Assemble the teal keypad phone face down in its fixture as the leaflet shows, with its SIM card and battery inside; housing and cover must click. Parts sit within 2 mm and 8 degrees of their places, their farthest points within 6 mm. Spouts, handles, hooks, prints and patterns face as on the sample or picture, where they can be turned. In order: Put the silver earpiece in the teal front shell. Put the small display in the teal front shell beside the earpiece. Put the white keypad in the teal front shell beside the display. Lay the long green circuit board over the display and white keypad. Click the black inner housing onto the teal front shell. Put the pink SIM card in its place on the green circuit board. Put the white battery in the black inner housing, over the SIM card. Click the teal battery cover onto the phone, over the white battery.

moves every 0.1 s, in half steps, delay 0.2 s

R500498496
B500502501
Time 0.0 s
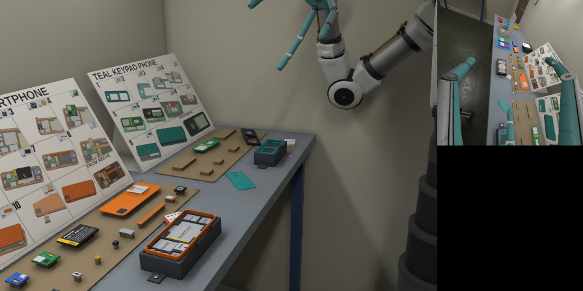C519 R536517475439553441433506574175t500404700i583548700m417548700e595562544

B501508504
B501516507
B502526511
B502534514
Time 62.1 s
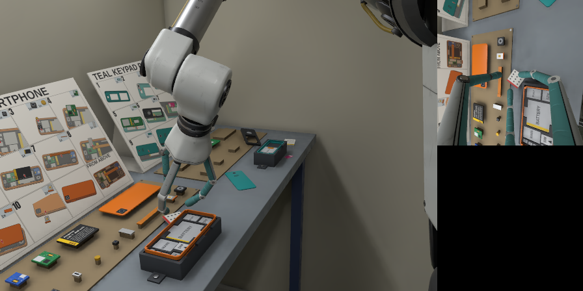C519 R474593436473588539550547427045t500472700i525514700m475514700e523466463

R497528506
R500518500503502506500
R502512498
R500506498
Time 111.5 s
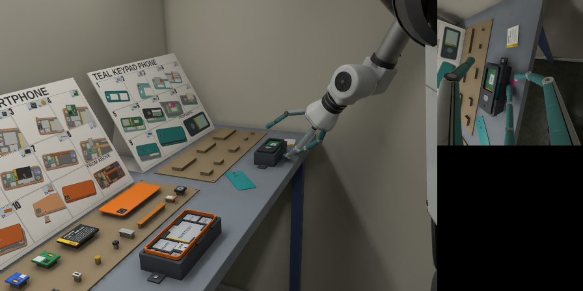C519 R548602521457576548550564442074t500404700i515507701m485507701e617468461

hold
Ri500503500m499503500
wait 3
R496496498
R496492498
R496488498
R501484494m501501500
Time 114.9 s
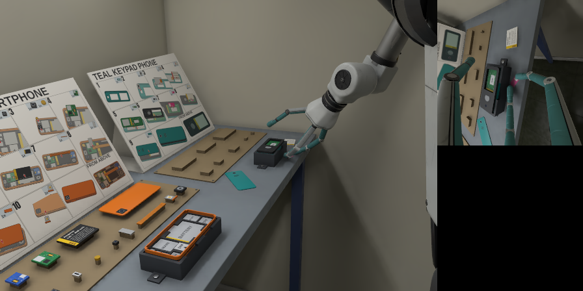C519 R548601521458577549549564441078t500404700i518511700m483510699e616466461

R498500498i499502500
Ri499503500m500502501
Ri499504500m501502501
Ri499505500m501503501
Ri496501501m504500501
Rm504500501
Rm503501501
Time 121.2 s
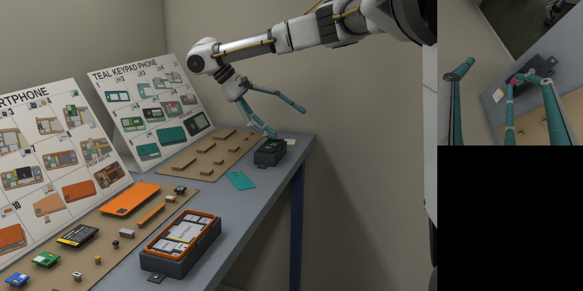C519 R538588524563577487425564515073t500404700i515509702m486507701e564511479

R498504504502534500500e447512491
hold
hold
R502498496500502502500
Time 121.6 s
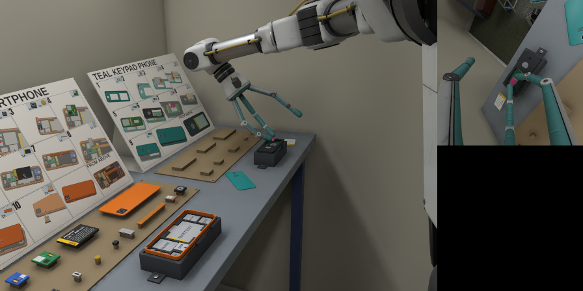C519 R536589525559577474430564532073t500404700i515509702m486507701e557511478

hold
hold
hold
R505506495494496503500
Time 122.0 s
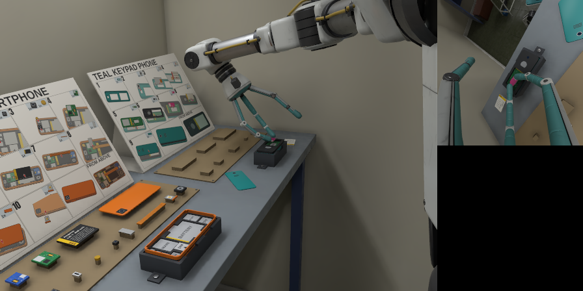C519 R536589525557577471431564535073t500404700i515509702m486507701e556511478

R507514495487494504500
R507518495487492506500
R504516497491494505500
R505510495
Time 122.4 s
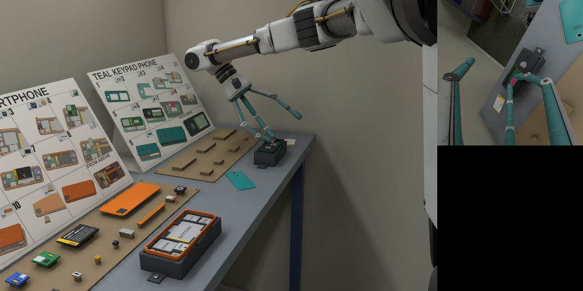C519 R536591525556577469429564530073t500404700i515509702m486507701e554513478

hold
R503500494500500500500
Ri498501500
Rm502502500
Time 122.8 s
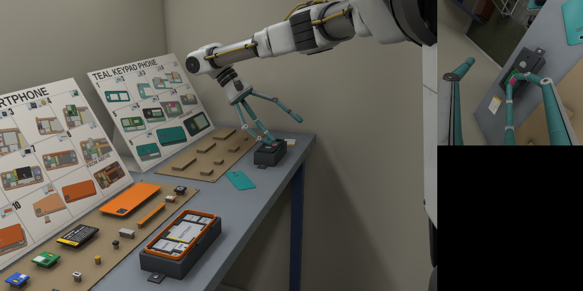C519 R537593525556577468428564527073t500404700i515508702m486505701e554513477

hold
Ri504502500m497502499
hold
hold
Ri505503501m494503501
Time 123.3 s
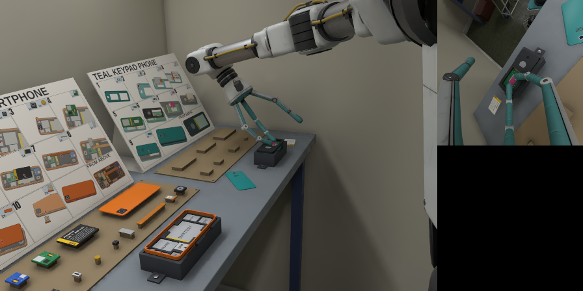C519 R537593525556577468428564527073t500404700i515508701m486505700e553514477

Ri505504502m493504502
Rm493504502
Ri502505502m493504502
Rm493505502
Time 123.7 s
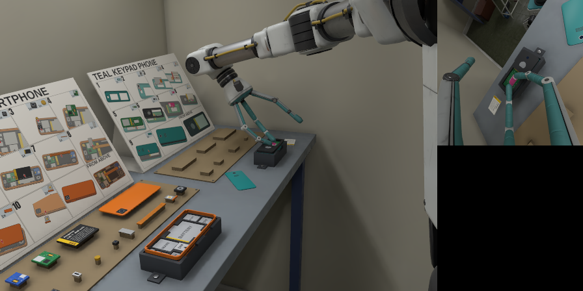C519 R537593525556577468428564527075t500404700i517508701m485505699e553514477

Ri500506501
R504500497500500500500
hold
hold
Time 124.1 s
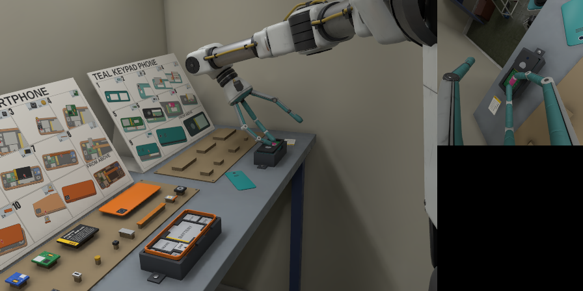C519 R537593525556577468428564527076t500404700i517508702m484506700e553514477

Rm493504502
Ri500505501
Rt500503500i501502498m498504500
R504496497t500508500
R502490496t500511499i501501498
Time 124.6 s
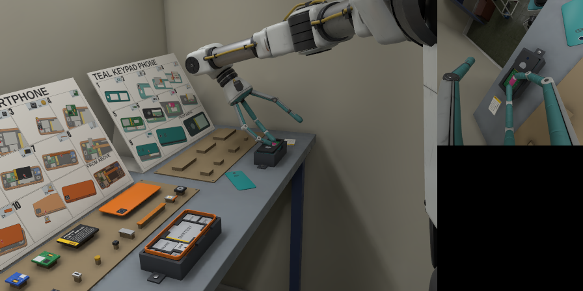C519 R537593525556576468428564527076t500404700i517509702m484506700e553514477

R498482498t500510499
R492476501t500511500e468496494
R479474505t500512500e439496490
R468474510t500512500e410500481
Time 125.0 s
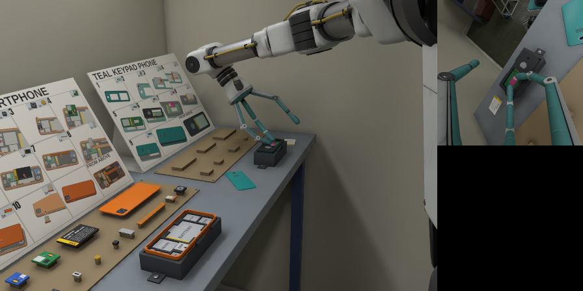C519 R536591525556577468428564527069t500417699i518510699m483510700e553513477

R471480506t500511500e416506479
Rt500512500
Rt500512500
Rt500512500
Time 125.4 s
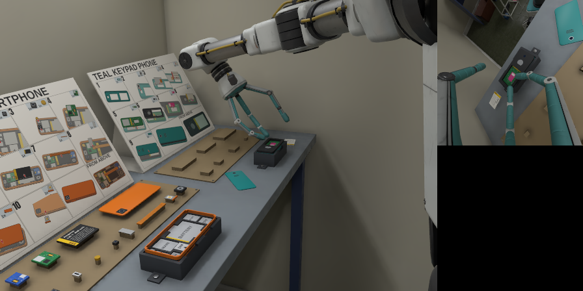C519 R531588528556576468428564527059t500433700i518510699m482510700e543512475

R505496493t500512500
Rt500512500
Rt500512500
Rt500512500
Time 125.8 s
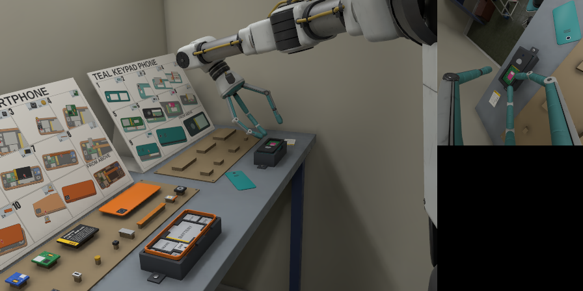C519 R531588528556576468428564527048t500450700i518510699m482510700e543512475

Rt500512500
Rt500512500
Rt500512500
Rt500507500i499500500m501500500
